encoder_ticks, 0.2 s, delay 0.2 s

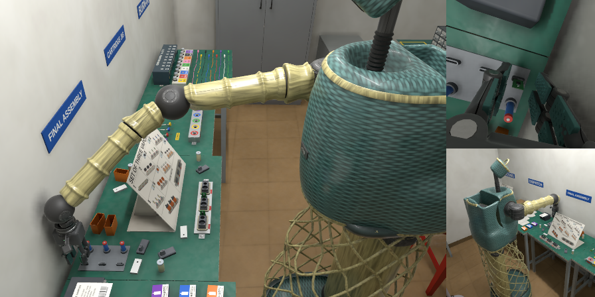R joints 87 3 52 46 -63 -61 -46, 948 11 77, 0 1 -100, 99 -12 -1, 38. Torso joints 814. Base. Camera 535 809 1104, -9 -79 -60, -99 11 0
3033,2085,2640,2574,1326,1355,1525,38,814,0,0,2048

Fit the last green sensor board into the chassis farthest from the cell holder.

3002,2075,2645,2538,1317,1361,1511,38,813,0,0,2048
